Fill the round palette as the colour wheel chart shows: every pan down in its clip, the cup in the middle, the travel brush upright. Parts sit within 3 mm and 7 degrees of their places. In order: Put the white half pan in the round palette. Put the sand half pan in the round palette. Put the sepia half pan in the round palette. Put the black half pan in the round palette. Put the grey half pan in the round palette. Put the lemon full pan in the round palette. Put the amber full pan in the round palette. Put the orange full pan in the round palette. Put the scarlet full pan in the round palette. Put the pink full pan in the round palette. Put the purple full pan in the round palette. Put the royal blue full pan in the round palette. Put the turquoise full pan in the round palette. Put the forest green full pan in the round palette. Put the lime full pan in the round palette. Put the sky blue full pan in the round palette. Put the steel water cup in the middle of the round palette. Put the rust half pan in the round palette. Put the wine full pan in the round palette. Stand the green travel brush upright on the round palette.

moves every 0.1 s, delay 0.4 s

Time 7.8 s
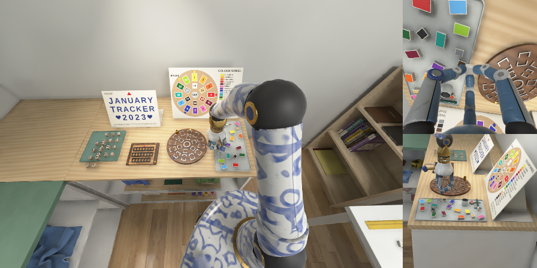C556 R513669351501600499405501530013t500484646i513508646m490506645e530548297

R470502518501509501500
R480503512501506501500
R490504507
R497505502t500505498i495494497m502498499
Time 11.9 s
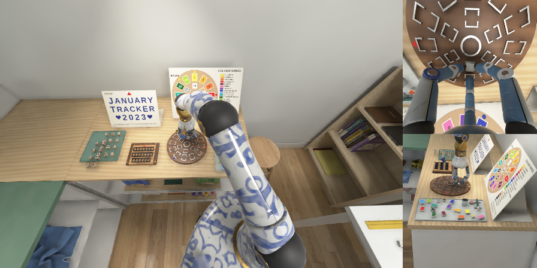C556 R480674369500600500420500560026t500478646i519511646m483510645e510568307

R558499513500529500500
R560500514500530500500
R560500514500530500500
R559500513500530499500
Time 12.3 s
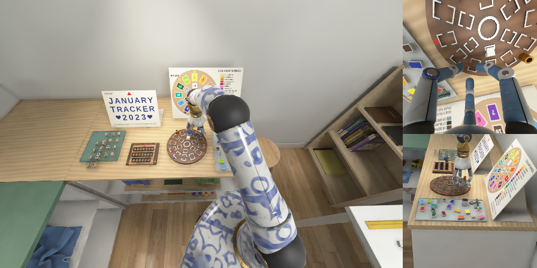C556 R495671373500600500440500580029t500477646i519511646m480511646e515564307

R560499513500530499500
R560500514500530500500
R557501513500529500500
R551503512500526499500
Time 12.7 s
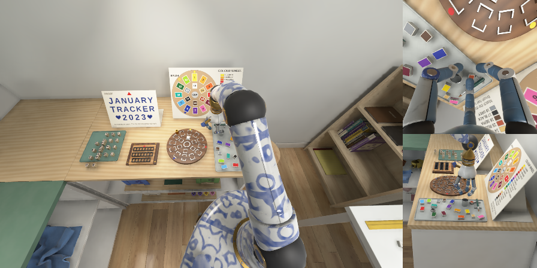C556 R520671379499600500479500598030t500477646i519511646m480512647e524563310

R540506509501521499500
R528510506501516500500
R517511504500510500500
R508509502500505500500
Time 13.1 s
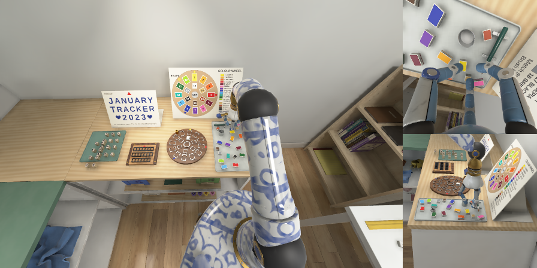C556 R544671384500600500522501598030t500477646i519511646m480512647e533566314

hold
R500502499
hold
R499501500
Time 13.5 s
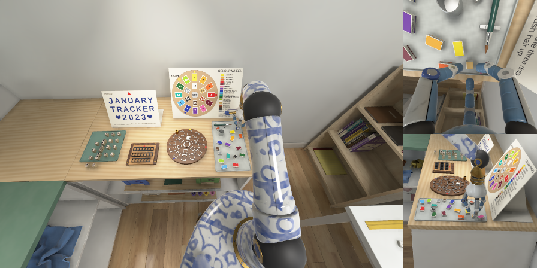C556 R554675387500600499541501591030t500477646i519511646m480512647e538571318

hold
R500500500
hold
hold
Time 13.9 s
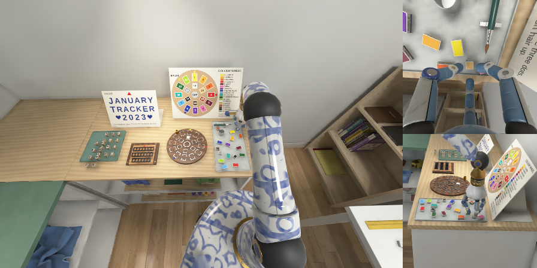C556 R555676387500600500542500591030t500477646i519511646m480512647e539572319

R499501500500498499500i499500500m502499499
R498502499500497499500t500504499i495497498m506496498
R498505499t500501500i499500500m501499500
R499507499500499500500t500503499i496498499m504498499
R500507500t500500501i502501501m498501501
R501505500t500502499i498499499m502499499e497504502
R501503500t500499501i502501501m498501501
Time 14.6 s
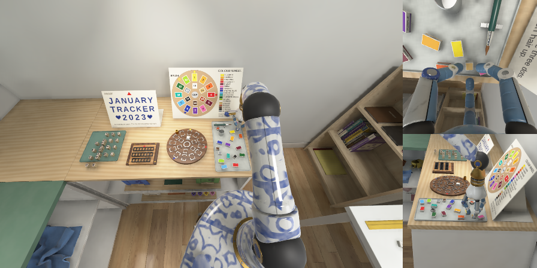C556 R554676387500600500540500592027t500478646i518510646m482511646e538572319

Ri502501501
hold
hold
Rt500503500i498499500m502499500
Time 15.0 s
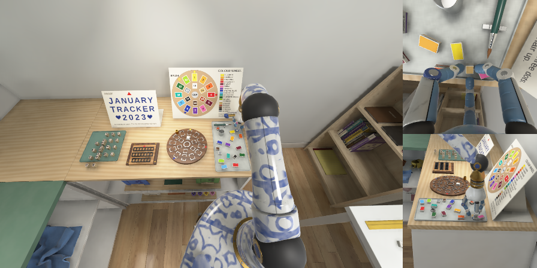C556 R554679387501600500539500592023t500480646i517510646m483510646e538574319

Rt500505500i496498500m504498500
Rt500505500
Rt500505500i496498500m504498500
Rt500503500i498499500m504498500
Rt500503498i496497498m503498498
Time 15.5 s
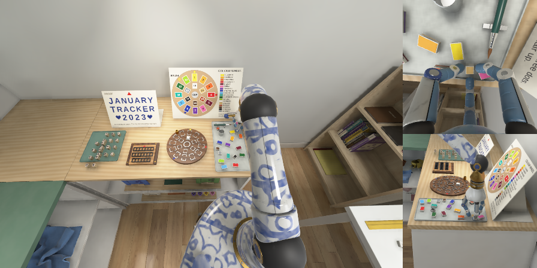C556 R554680387501600500539500592024t500480647i517510646m483510647e537574320

Rt500506497i492494496m506496496
Rt500506497i491493495m506496496
R500499500t500507497m506497497
R500493500t500506497i493494496m504498498
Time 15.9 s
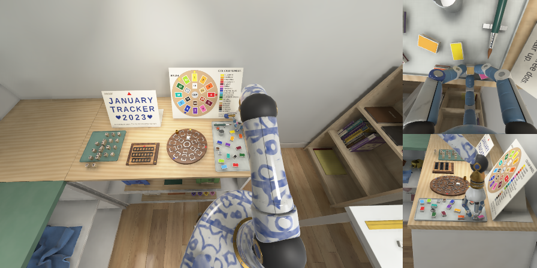C556 R554679387500600500539500592016t500484647i515510647m488507647e537574320

R498486499t500505498i495495497m502500499
R491480496500499500500
R482479493500497500500
R468484488500495500500i495494497
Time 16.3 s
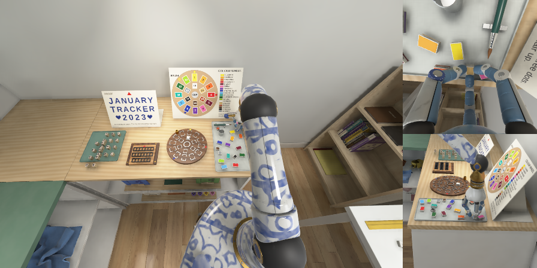C556 R554679387500600500539500592013t500485646i513509646m490506645e537574320

R455490484500494500500
R445495480500494500500
R440498477499493500500
R438500476499493500500
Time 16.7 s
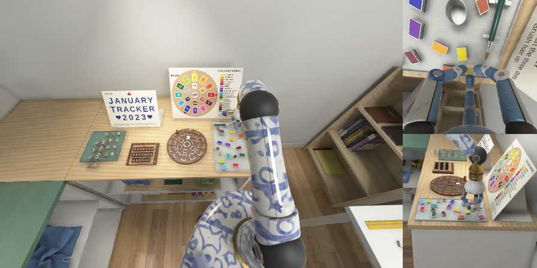C556 R549671385500600500536499593013t500485646i513509646m489506645e535569316

R439500477499493500500
R439500477500493501500
R440500477500494501500
R447501480500494500500
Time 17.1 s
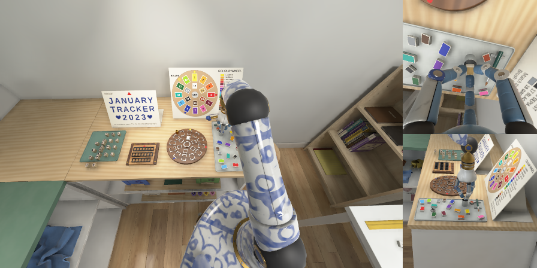C556 R526670376501600500527499596013t500485646i514509646m489506645e525562309

R456503484499495500500
R469506489499496500500e483505494
R480508493e488505497
R490507496500499501500e494504499
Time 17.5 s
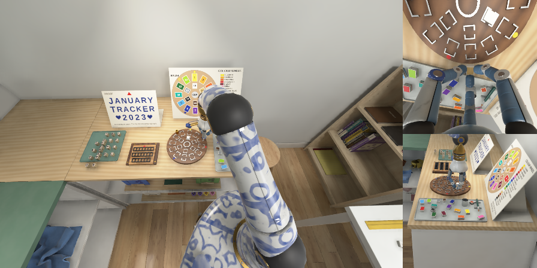C556 R501670366500600501518499598013t500485646i514509646m489506645e514559302

R497506499
R500504500
R500503500i495493497m502500500
R501503500
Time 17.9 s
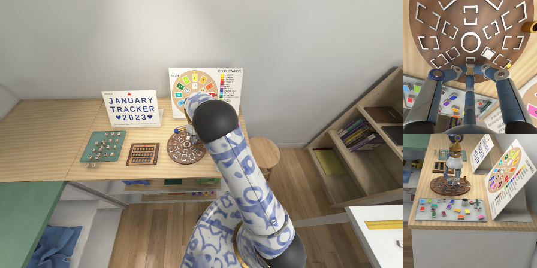C556 R489673362501600500513500599013t500485646i514509646m489506645e507561299

R501502500
R500502500
hold
hold
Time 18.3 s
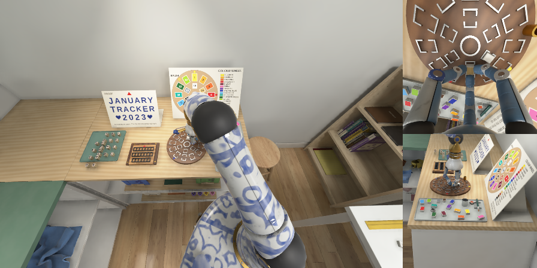C556 R489674362500600500513500599013t500485646i514509646m489507645e506562299

R501500500i493493496m502499499
hold
hold
hold
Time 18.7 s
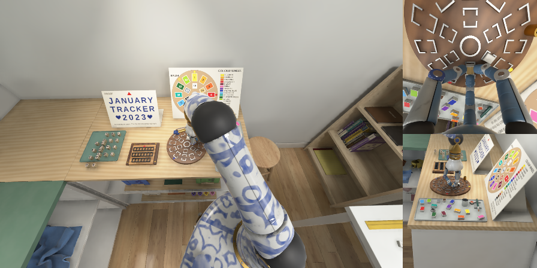C556 R489675362500600500513500599013t500485646i514508647m490507645e506562300

R500501500500501500500t500506497i493493495m503498498
R501503500500502500500
R501505500m503499499
R500505500
R500503500t500505498i494494497m501500500
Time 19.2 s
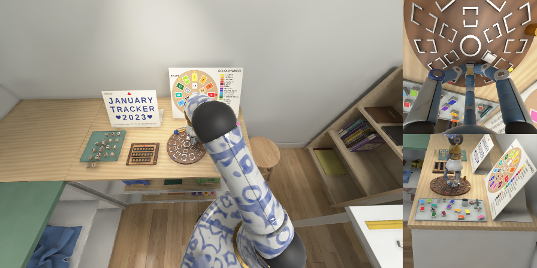C556 R489675362500600500513500599013t500485646i514508647m490507645e506562300

R500503500t500506498i494493497
Ri493492496m503499499
Rt500507497i492492495m504498498
hold
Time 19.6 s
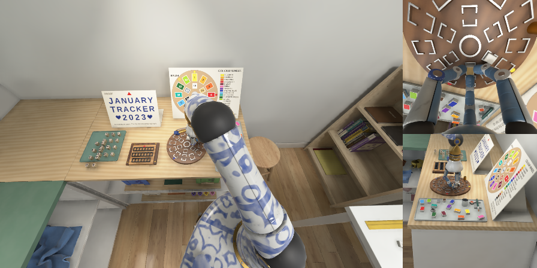C556 R489677362500600500515500599013t500485646i514508646m490506645e506563301

Rm503498499
hold
hold
R501497500
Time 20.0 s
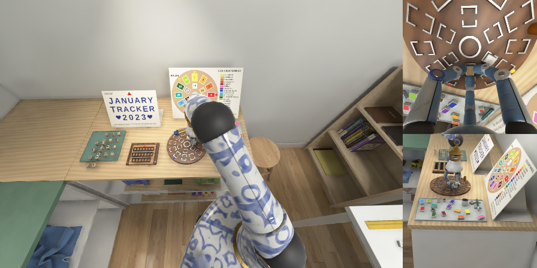C556 R489677362500600500515500599012t500485646i514508646m490506645e506563301

R501495500
R500495500t500506497i493493496m501499499
R500498500t500505498i494494497m500500499
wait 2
Rm501499500
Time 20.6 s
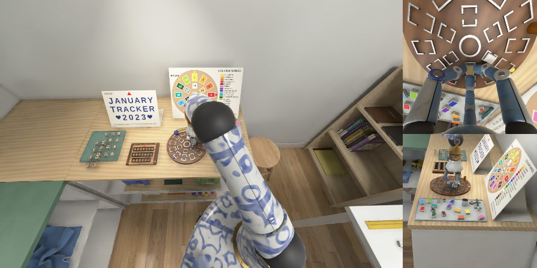C556 R489676362500600500515500599013t500485646i514508646m490506645e506563300

hold
hold
R500500500500499502500t500507497i494493496m502499499
R500499500499499504500
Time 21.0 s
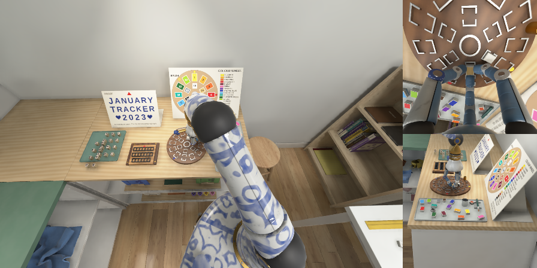C556 R489676362500600500515500599014t500484647i514508646m489507645e506563300

R500499501498499506500i493493496
R500499500498499506500m502498499
hold
R500500500499500501500
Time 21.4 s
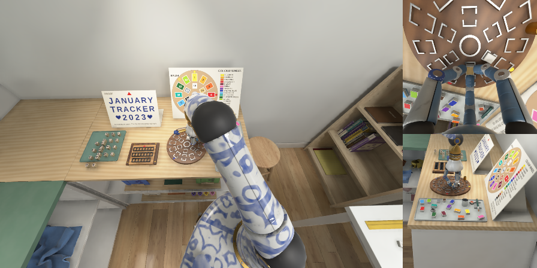C556 R489676362499600500514500599013t500484647i514508646m489506646e507562300

hold
R501501500
hold
hold
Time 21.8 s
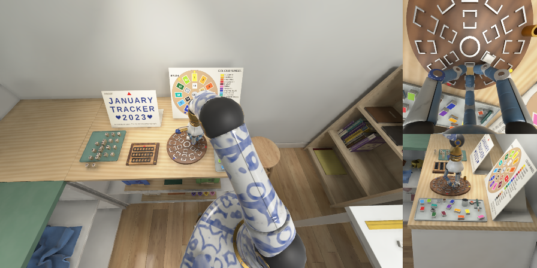C556 R489676362492600498513503599013t500485646i514508646m489506645e510562302

R500500500
hold
hold
R500500500500499500500
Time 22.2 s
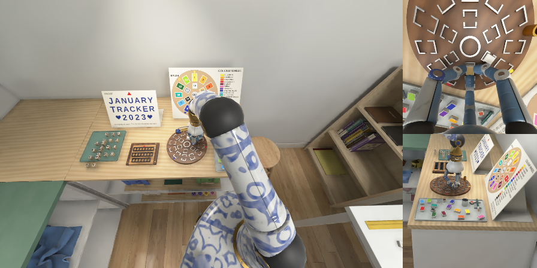C556 R489676362492600497513504599013t500485646i514508646m489506645e510562303

R500501500
R500503500500499500500
R500504500
R500503500
hold
R500500500
hold
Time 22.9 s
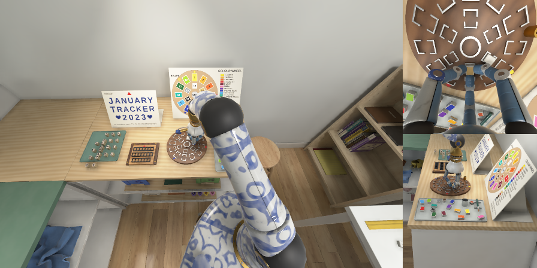C556 R489677362492600497512504599013t500485646i514508646m489506645e510563303

hold
Rt500504499i497496498m501500500
R500500500500499500500t500501500i500500501m501500500
Rt500499500i501501500m499500500
R500500500500500500500t500498500i502501500m498501500
R500499500500501500500i502501500m497501500
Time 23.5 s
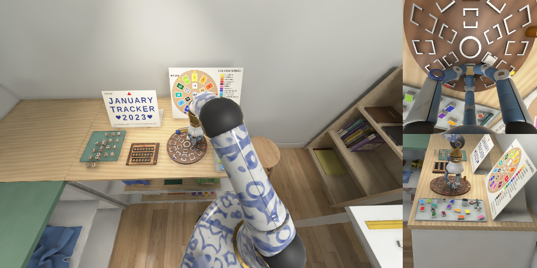C556 R489677362492600497512504599013t500485647i514508646m489506645e510563303

R500497500t500497500i503501500m497502500
R500493500t500495499i505502500m494504500
R502489500500501500500i503502500m494504501
R510489497500505499500i502501500m495503501
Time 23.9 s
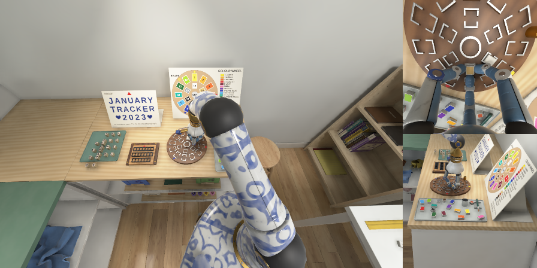C556 R489677362492600497511504599017t500482647i515510646m488507646e510563303

R520492493500509499500t500499500
R530495490500514498500
R538497488500518497500
R543499485500521496500
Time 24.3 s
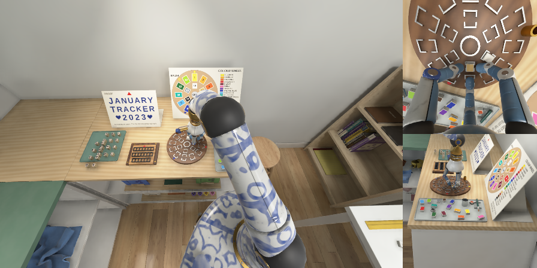C556 R489674362492600497513504599027t500478646i519511646m482510646e511562302

R546500484500522496500
R542501486500520496500
R534503489500516497500
R525505492500512497500
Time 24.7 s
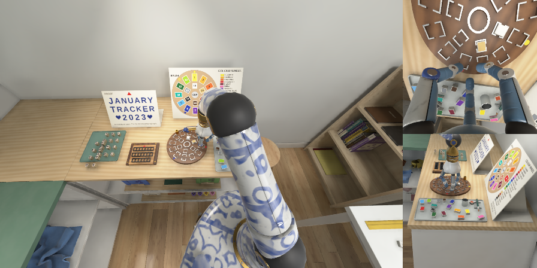C556 R503672358495600499534503594029t500477646i519511647m481511646e514556299

R516506495500508498500
R508505497
R503504499
hold
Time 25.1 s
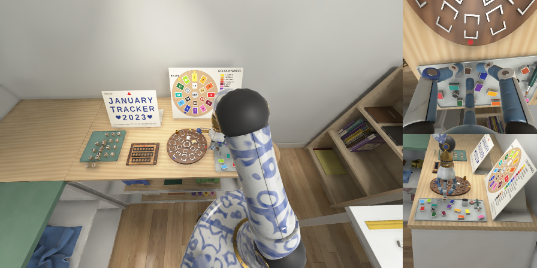C556 R519673353499600500558501581029t500477646i519511647m481511646e518552296

R500501500
hold
hold
hold
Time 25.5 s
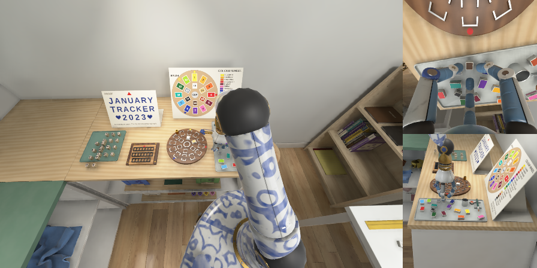C556 R522675352500600500562500578029t500477646i519511647m481511646e518552297

R500501499500502500500t500501499i498499499m502499499
R500503499t500504499i494496498m506496498
R500506499t500501500i499499500m501499500
R500509500500501500500t500503499i496498498m504498498
R500508500t500499501i502502501m497502501
R500505500500500500500
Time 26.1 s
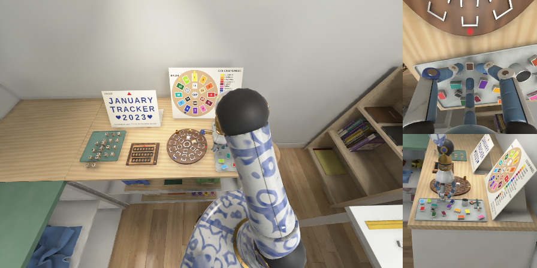C556 R522676352500600500563500577027t500478646i519511646m482511646e518552297

R500503500
R500501500
hold
hold
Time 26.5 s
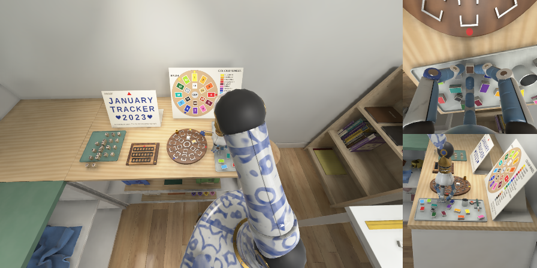C556 R522679351500600500564500577023t500480646i516510645m484510645e518554299

hold
Rt500503500i499499500m502499500
Rt500505500i497497500m504498500
Rt500505500
Rt500505500i496498500m504498500
Rt500503500i498499500m504498500
Rt500499500i501500500m504498500
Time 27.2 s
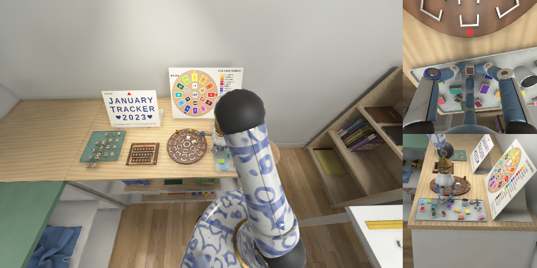C556 R522680351500600500564500577026t500479647i518511646m482511646e518554299

Rt500503499i497497499m502499499
Rt500506497i492495496m505497497
R500499500t500509496i490494495m506496496
R500493500
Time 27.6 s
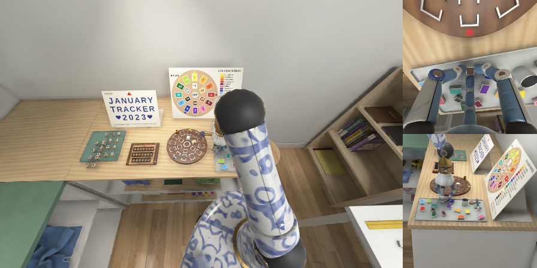C556 R522680352500600500564500577017t500484647i515509647m486508646e518554299

R499487500500499500500t500506498i493494497m504497498
R494484499500492500500t500505498i495494497m503499498
R488485499500483500500m503499499e497493490
R478488499500473500500
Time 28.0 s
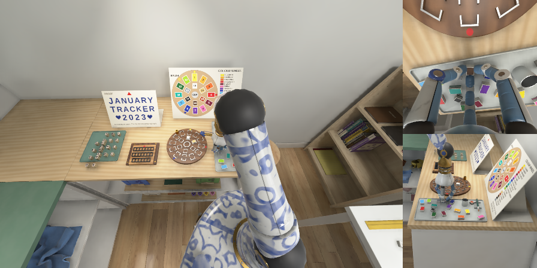C556 R522680351500600500564500577013t500485646i514509646m489507645e518554299

R470491498500466500500i494494497
R463495497499462500500t500506497i493494496m504497498
R459498497499460500500t500507497i492493495m505497497
R458500498500459500500m506497497
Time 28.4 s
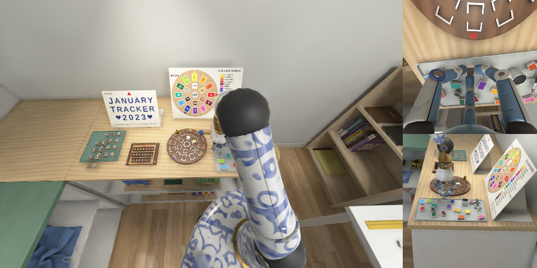C556 R520674351500600500554500584014t500485647i514509647m489507645e518551296

R457500498500459501500
R457500497500459501500
R458500497500460501500
R463500497500464501500
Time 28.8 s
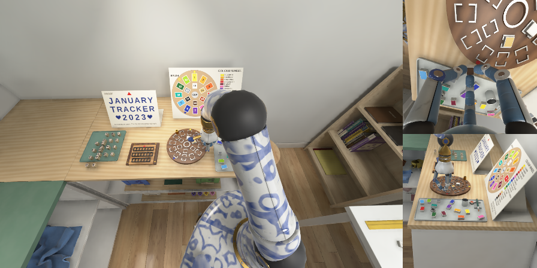C556 R505671350500600500504500600013t500485646i514509646m489507645e515551294

R470501498500470501500
R478502498500479500500
R485503499500486500500
R492504500500493501500t500506497i493493496m503498498
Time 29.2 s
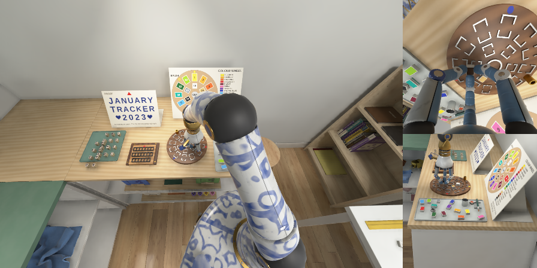C556 R487671349500600500447500585013t500485646i514509646m490506645e512553295

R498505500500497501500t500505498i495494497m502499499
R500504500
R500503500
R500503500
